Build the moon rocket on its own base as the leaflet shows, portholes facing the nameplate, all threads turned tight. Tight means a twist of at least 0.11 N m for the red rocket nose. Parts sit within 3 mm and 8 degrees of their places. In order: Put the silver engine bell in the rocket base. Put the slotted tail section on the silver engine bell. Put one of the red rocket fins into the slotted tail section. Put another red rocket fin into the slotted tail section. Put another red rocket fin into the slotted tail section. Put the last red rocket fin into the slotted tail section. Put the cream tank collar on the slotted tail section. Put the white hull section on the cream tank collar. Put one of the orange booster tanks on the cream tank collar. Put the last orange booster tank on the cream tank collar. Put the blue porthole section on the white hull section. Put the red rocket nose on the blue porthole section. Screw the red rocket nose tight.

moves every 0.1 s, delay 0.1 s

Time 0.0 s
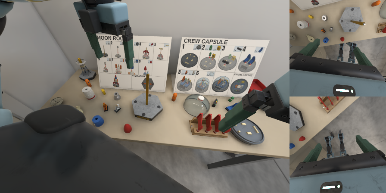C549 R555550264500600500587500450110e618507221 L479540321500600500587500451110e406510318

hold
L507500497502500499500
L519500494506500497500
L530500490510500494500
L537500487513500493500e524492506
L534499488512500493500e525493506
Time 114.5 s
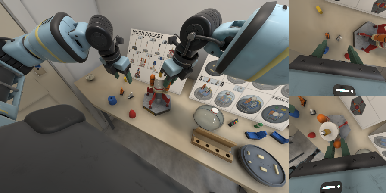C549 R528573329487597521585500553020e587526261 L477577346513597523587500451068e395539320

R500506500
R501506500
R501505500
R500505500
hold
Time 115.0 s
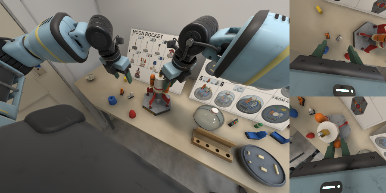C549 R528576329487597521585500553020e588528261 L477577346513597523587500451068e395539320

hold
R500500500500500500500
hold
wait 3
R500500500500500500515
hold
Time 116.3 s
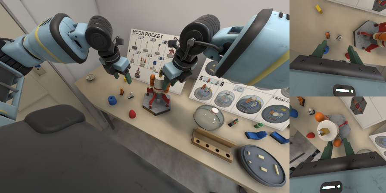C549 R529574328487597522585500552035e588527261 L476578345513597521585500448068e395539320

R519494462497520498500 L471529489491518507500
R530503455497529499500 L467533487491520508500
R539508458497534500500 L467532488492519508500
R547509469498536500500e531492471 L474528491494515507500
R555508485499535500500 L484522495496510505500
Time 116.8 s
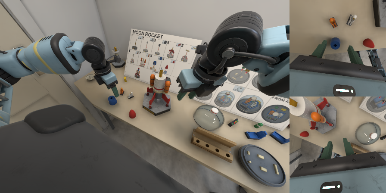C549 R541572311497598521599500515035e602522250 L461593340505600504566500425068e385544313

R558507499501533500500 L492515498498505503500
R556507507502529499500
R546505509503523499500 L500501500
R533503508502516499500
R520501505501509499500
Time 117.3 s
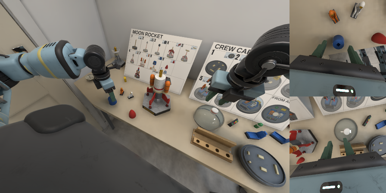C549 R570576309510597522591501458035e614522238 L457600338500600500559500419068e384545312

R508500502
hold
hold
hold
L500512498
L500523497
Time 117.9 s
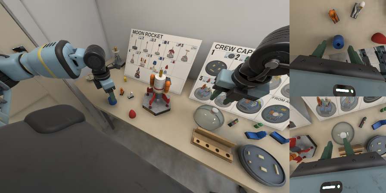C549 R575576310512597522587500451035e615523237 L457600338500600500559500419068e384545312

L500525498
L500521499
L500513500
hold
hold
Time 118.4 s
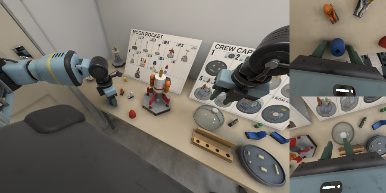C549 R575576310512597522587500451035e615523237 L457611338500600500559500419068e384548312

L500499499500500500471
hold
L500500500
hold
hold
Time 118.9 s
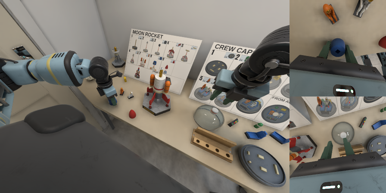C549 R575576310512597522587500451035e615523237 L457611337500600500559500419044e384548312

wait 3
L500486501
L503470501500499500500
L514458500500495500500e509487509
L526452499500491500500
L537453499500488501500
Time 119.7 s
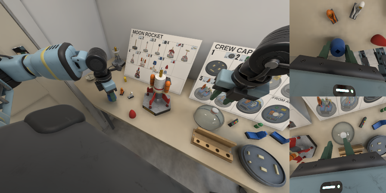C549 R575576310512597522587500451035e615523237 L460599337501600500562500421044e386545314

L543458499499486501500
L545460499500485500500
L546459498500485499500
Re500500500 L545459498500485500500e546477517
L545459499500484500500
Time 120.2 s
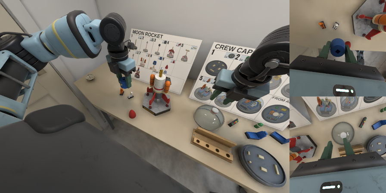C549 R575576310512597522587500451035e615523237 L482575336500600500580500440044e407537327

L545460499500484500500e547470508
L545460498500485500500e544464502
L543461498501486499500e542463497
L541464499501486499500e540465493
L535477500500488500500e535476493
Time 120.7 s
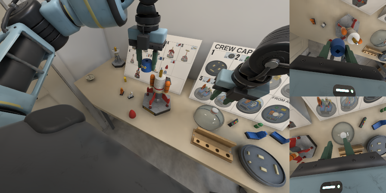C549 R575576310512597522587500451035e615523237 L507553335500600500594500466044e433519330

L529490500500490500500
L517507500501494499500
L507517500501498499500
L501514499
L500505500
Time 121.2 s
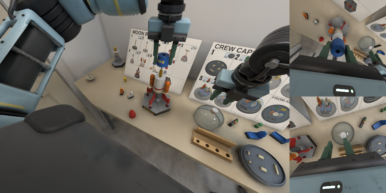C549 R575576310512597522587500451035e615523237 L520550335500600500598500481044e445514328

hold
L500500500
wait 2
L499501500
L499503500
L499504500
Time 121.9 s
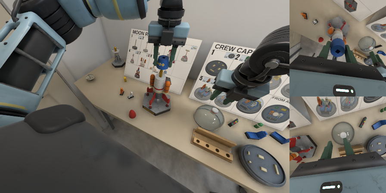C549 R575576310512597522587500451035e615523237 L520551335500600500598500481044e445515329

L499504500
L500505500
L500505500
L500505500
L500505500
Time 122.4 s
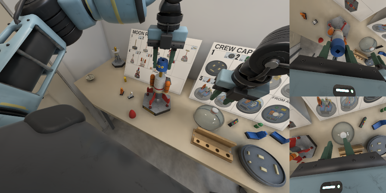C549 R575576310512597522587500451035e615523237 L519554335500600500598500481044e444517329

L500505500
L500505500
L500504500
hold
hold
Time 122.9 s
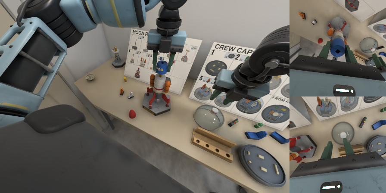C549 R575576310512597522587500451035e615523237 L520556335500600500598500481044e444518330

hold
L500504500
L500514500
L500518500
L500515499
L500508500
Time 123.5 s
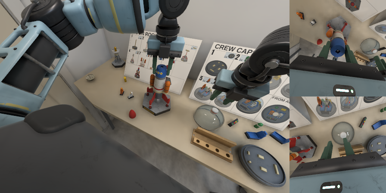C549 R575576310512597522587500451035e615523237 L520562335500600500598500481044e443520330

L500503500
hold
hold
L500502500500500500520
hold
hold
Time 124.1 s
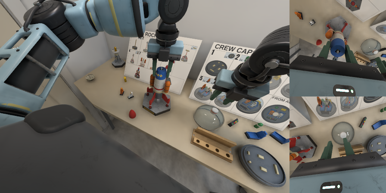C549 R575576310512597522587500451035e615523237 L520563335500600500598500481046e443521331

hold
L500497500
L499486500
L498473499
L490463494500498500500
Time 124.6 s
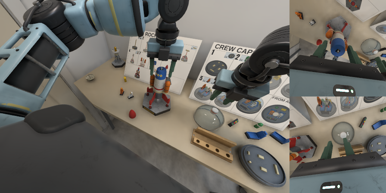C549 R575576310512597522587500451035e615523237 L519561335500600500598500481064e443521330

L480461487500496500496e484479493
L466479480500493501500
L457502475499491501500
L456520475499491500500
L459530477499492500500
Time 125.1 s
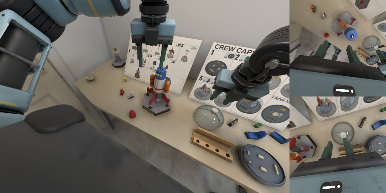C549 R575576310512597522587500451035e615523237 L508548328500600501599500489060e431515328

L466540480499494501500
L474548484499495500500e471521497
L482553488499496500500e477521498
L488555492
L493553495
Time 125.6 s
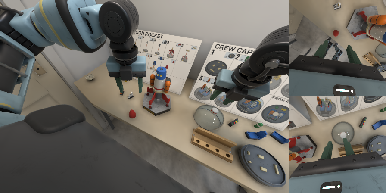C549 R575576310512597522587500451035e615523237 L489572317500600500600500502060e413525327

L497549497500499500500
L499538499
L500525500500500500500
L500512500
hold
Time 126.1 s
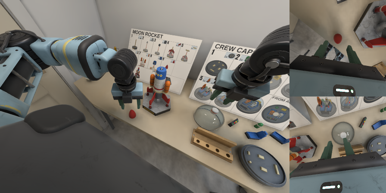C549 R575576310512597522587500451035e615522237 L487594316500600500600500503060e411536328

hold
hold
hold
L500511500e501500500
L500522499e502506501
L500526499
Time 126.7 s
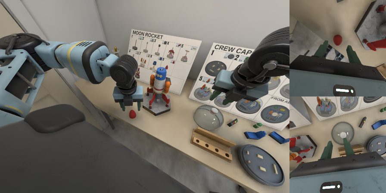C549 R575577311513597522587500451035e615523237 L487601316500600500600500503060e411539329

L499525499
L500520500
L500518500
L500510500
L500503500
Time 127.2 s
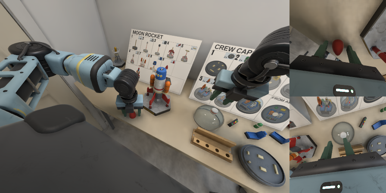C549 R575577310512597522587500451035e615523237 L487612316499600500600501503060e412543329

hold
L500500499500500500470
hold
L500500500
hold
hold
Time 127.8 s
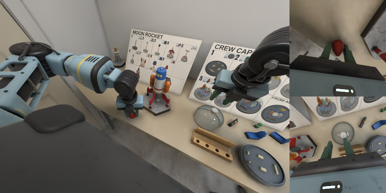C549 R575577310512597522587500451035e615523237 L487612316500600500600500503037e412544329

hold
L501487499500499500500
L502472498500495500500
R500500500 L506458494500487500500e502478501
L510450491500479500500e509473502
Re500500500 L513445492500476500500e514472501
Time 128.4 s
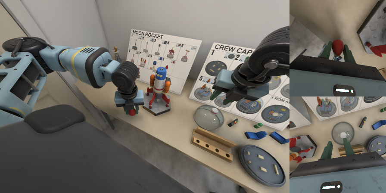C549 R575576310512597522587500451035e615523237 L488600314500600500599500513037e413538329

L516445496500475501500e516469501
L520448504499476501500
L524449513500477500500
L526452520500479500500
L528455524500480500500
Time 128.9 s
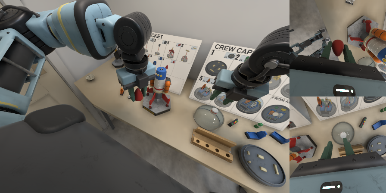C549 R575576310512597522587500451035e615523237 L498571314500600500583500556037e422523329

L530458527500480500500
L530459529501481500500e531477495
L528463528501484500500e530478493
L524469525501486500500
L519476521501489500500
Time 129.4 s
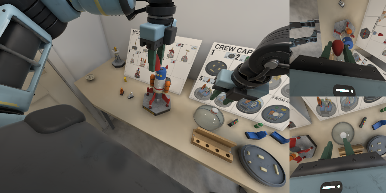C549 R575576310512597522587500451035e615523237 L514547328500600499558501581037e438511327

L513483515501492500500
L506492508
hold
hold
hold
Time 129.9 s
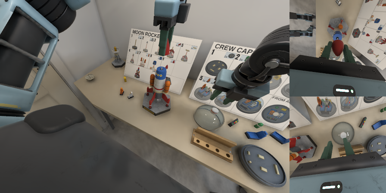C549 R575576310512597522587500451035e615522237 L520539335500600499548501588037e446507325

hold
L500506500
L500517499
L500523499
L500523499
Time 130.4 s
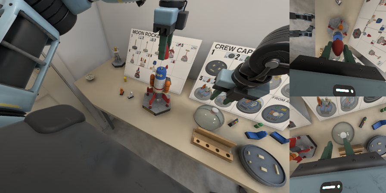C549 R575576310512597522587500451035e615522237 L520544335500600500548500588037e446509326

L500519499
L500515499
L500511500
L500508500
L500506500
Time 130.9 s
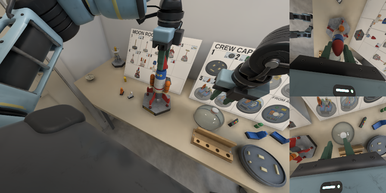C549 R575576310512597522587500451035e615523237 L520553334500600500548500588037e444513328

L500504500
L500503500
hold
hold
L499502499500522500500
L499502499500544500500
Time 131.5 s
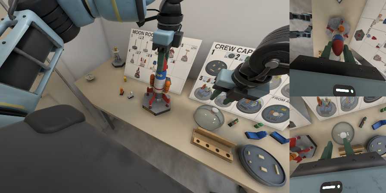C549 R575576310512597522587500451035e615523237 L520554335500600500551500586037e444514328

R500500500 L499501500499552500500e501505502
L500501500499553500500
L500501500500552500500
L500501500500552500500
L500501500500553500500
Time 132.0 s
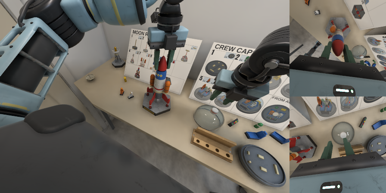C549 R575576310512597522587500451035e615523237 L520554335500600500600500506037e445518330

L500501500500552500500e501504501
L500501500500552500500e500496499
L500501500500552500500e499496499
L500501500500552500500
L500501500500553500500e500504501
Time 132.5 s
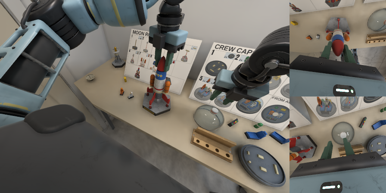C549 R575576310512597522587500451035e615523237 L519554335500600500567500425037e445519330

L500501500500553500500e500500500
L500501500500552500500e499496499
L500501500500552500500
L501501500500552500500
L501501500500552500500e502504501
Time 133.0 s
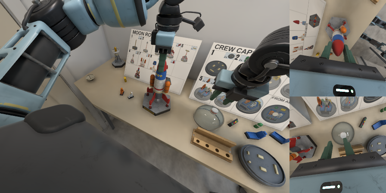C549 R575577310512597522587500451035e615523237 L519555335500600500473500404037e445520330

L501501500500553500500e500493498
L501501499500552500500
L500501499500552500500e500503501
L500501499500552500500
L500501499500552500500e500499500
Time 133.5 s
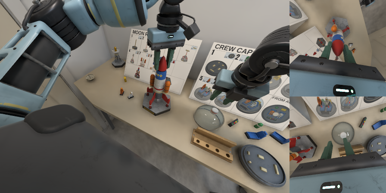C549 R575576310512597522587500451035e615523237 L520554335500600501402500480037e445520330

L500501499499553500500e499496499
L500501499499553500500
L500501499500552500500e501504501
L500501499500552500500
L500501499500552500500
